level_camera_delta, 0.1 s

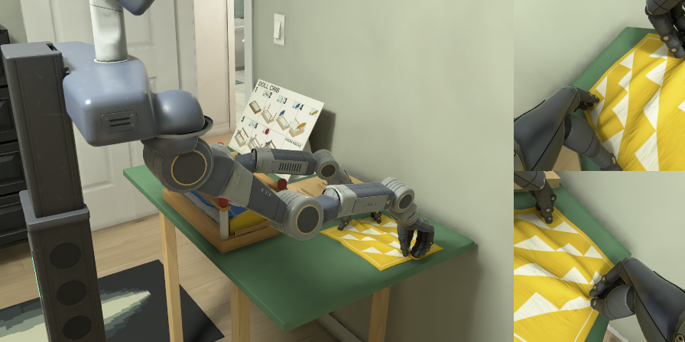R 403 766 1237, -1 100 0, 76 1 66, 0, tips 14 36 124, 23 49 125, 3 50 126, -13 47 122, -28 49 109. L 306 771 1397, 5 100 2, -93 5 -36, 96, tips 16 22 119, 21 -104 125, 4 -106 125, -12 -105 122, -28 -103 103. Base. Camera 783, 0 40 92, 100 0 0

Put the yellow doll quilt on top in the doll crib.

R500501500t504524491i496486494m501492496r500500500l500500500 L497503499500500500497t499483506i500504501m500504500r500506500l500504501 B500500500
